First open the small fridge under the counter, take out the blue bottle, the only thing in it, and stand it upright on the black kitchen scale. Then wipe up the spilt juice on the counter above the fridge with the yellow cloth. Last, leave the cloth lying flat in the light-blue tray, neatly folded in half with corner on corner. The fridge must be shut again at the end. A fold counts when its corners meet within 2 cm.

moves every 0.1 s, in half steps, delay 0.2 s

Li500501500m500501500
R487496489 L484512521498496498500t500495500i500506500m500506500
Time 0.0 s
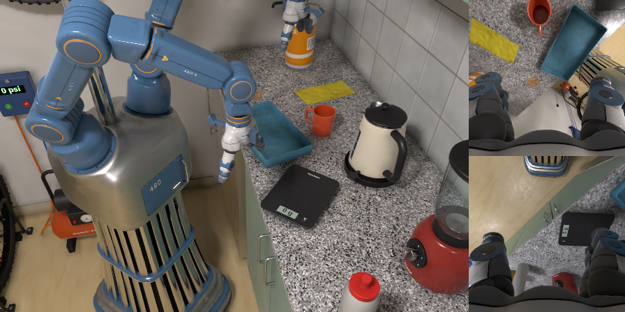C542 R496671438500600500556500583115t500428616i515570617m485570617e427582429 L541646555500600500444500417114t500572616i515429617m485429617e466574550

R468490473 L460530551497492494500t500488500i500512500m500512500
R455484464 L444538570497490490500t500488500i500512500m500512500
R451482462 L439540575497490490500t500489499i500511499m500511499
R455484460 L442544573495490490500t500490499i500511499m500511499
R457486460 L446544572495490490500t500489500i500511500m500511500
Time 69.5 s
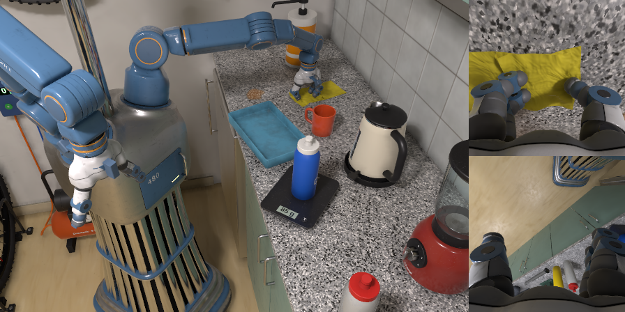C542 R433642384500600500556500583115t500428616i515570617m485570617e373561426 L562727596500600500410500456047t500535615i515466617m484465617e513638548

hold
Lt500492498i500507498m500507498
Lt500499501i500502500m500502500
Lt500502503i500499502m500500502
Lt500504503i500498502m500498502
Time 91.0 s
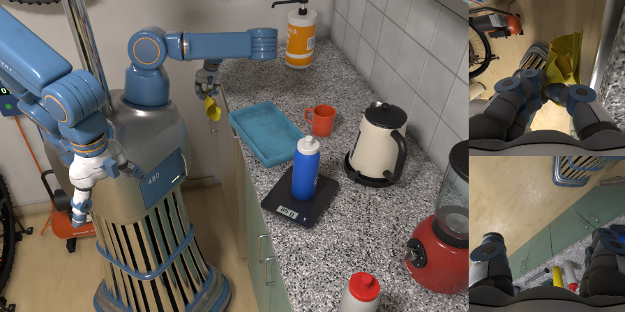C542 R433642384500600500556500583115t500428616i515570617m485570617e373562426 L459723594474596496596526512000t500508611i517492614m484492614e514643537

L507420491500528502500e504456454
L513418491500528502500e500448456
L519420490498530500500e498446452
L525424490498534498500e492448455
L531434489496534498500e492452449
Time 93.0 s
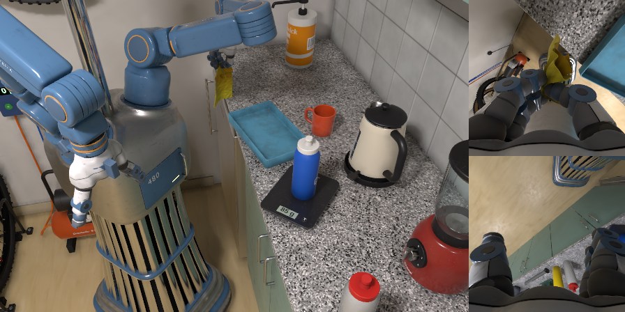C542 R433642384500600500556500583115t500428616i515570617m485570617e373561426 L480685585484598508578517440000t500508611i517492614m484492614e509614508

hold
hold
hold
hold
hold
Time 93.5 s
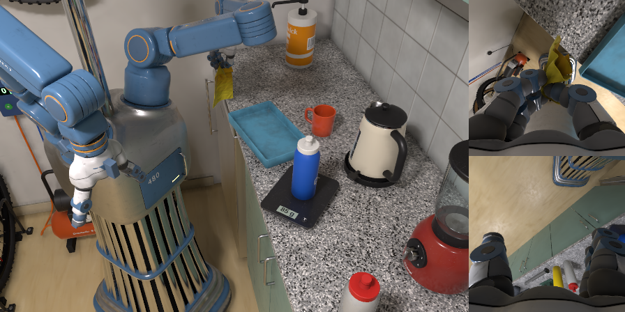C542 R433642384500600500556500583115t500428616i515570617m485570617e373561426 L480685585484598508578517440000t500508611i517492614m484492614e509614508

hold
hold
hold
hold
hold
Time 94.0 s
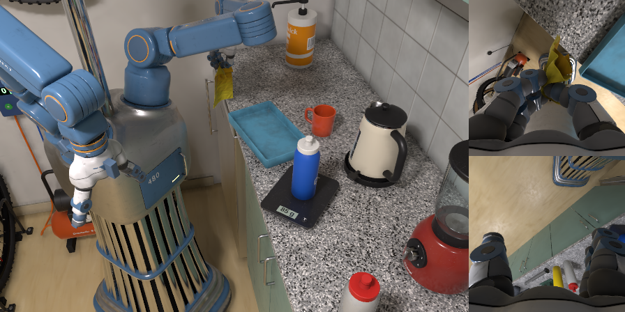C542 R433642384500600500556500583115t500428616i515570617m485570617e373561426 L480685585484598508578517440000t500508611i517492614m484492614e509614508

hold
hold
hold
hold
hold
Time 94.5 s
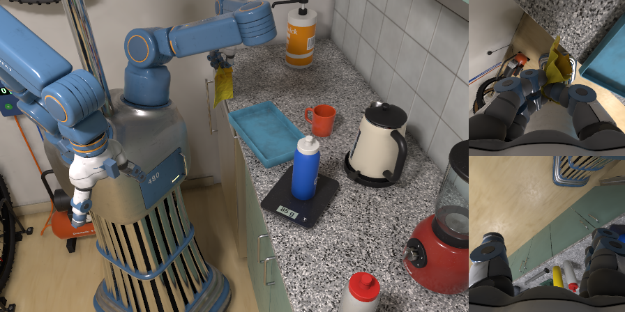C542 R433642384500600500556500583115t500428616i515570617m485570617e373561426 L480685585484598508578517440000t500508611i517492614m484492614e509614508

L523492494496516496500
L547484488493530491500
L555480487491534489500e487474487
L553480486491536489500
L556484483491534489500
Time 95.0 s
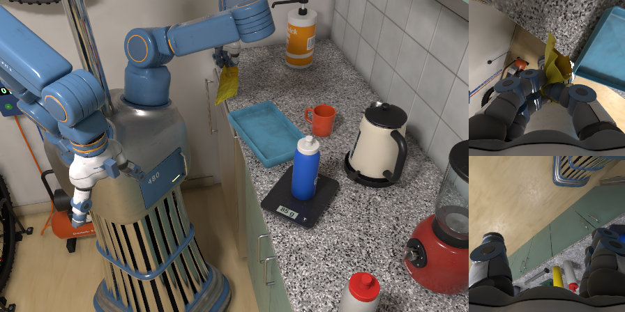C542 R433642384500600500556500583115t500428616i515570617m485570617e373561426 L488682582491599505567510426000t500508611i516492614m484492614e506610505

L556488479493532491500i499504498
L553496468493528491500
L550506456493520491500e486492473
L541516447493512493500e489504465
L533524445494504496500
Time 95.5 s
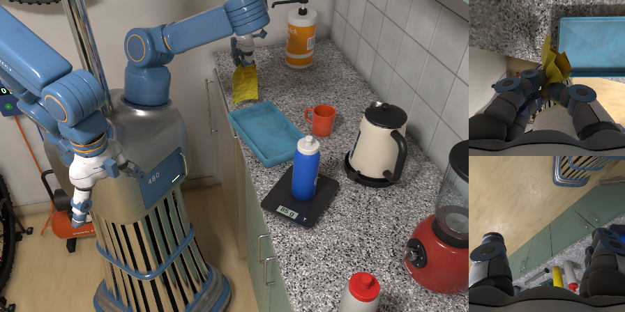C542 R433642384500600500556500583115t500428616i515570617m485570617e373561426 L503681574500600499544499410000t500508611i516492614m484492614e502604500

L529528444494500498500
L527528444494500498500
L525530444492500495500
L525532446492500495500e492516475
L526534448490500495500
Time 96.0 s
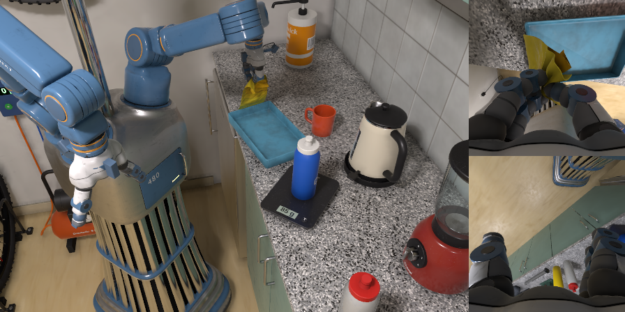C542 R433642384500600500556500583115t500428616i515570617m485570617e373561426 L511688558503600493542492410000t500508611i516492614m484492614e498606491

L526536448490500495500
L524536448490500495500
L524536448488500495500
L524538450488500495500e499512488
L522538452489500493500e501518490
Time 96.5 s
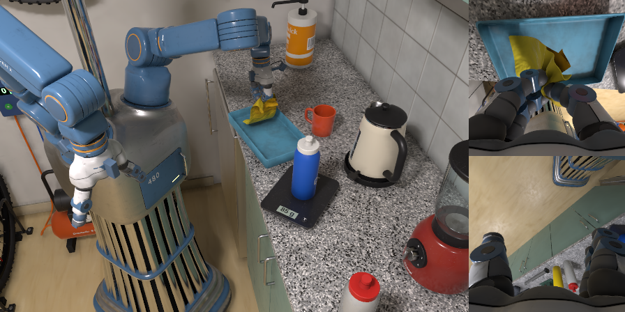C542 R433642384500600500556500583115t500428616i515570617m485570617e373561426 L518699543507598484541482411000t500508611i516492614m484492614e497609486

L520538456489500493500e504520496
L517538463488500495500
L517540467490500495500
L514540471490500495500
L508538481492500495500
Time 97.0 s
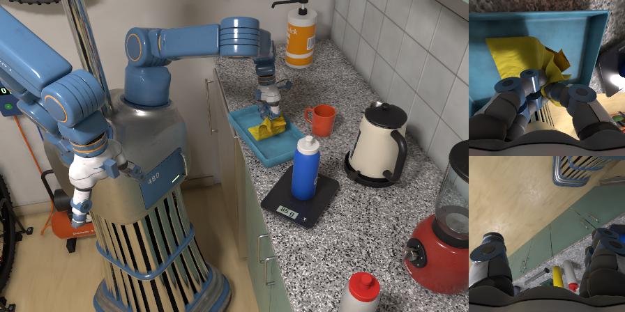C542 R433642384500600500556500583115t500428616i515570617m485570617e373561426 L523710531511596473540471413000t500508611i516492614m484492614e498615484

L503538492e512530505
L498534504e512532505
L495530512e513526511
L493528513e511524509
L493526513504500502500
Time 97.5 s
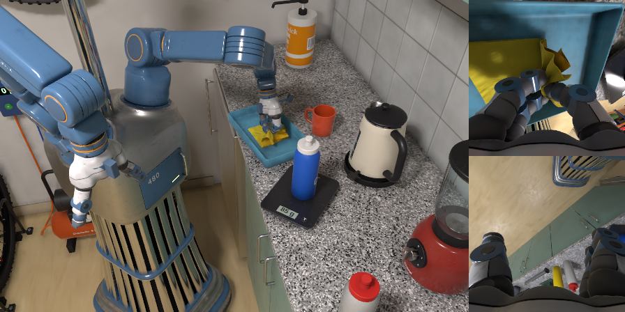C542 R433642384500600500556500583115t500428616i515570617m485570617e373561426 L524720529513594470540467414000t500508611i516492614m484492614e502622486

L498522504513500507500
L502516494521500510500
L505510486527500512500
L507506483531500515500
L507502485527500512500
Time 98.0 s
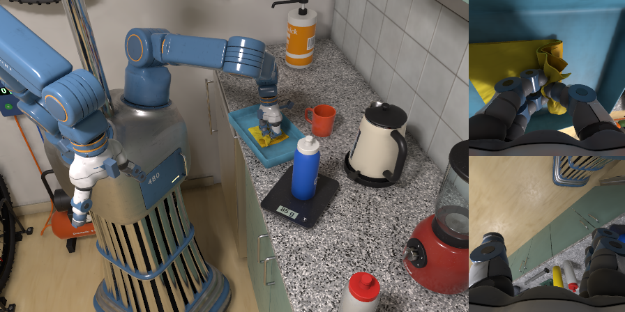C542 R433642384500600500556500583115t500428616i515570617m485570617e373562426 L524726530506599484542483411000t500508611i516492614m484492614e498626480

L505502488519500508500e473518464
L504502494510500505500
hold
hold
hold
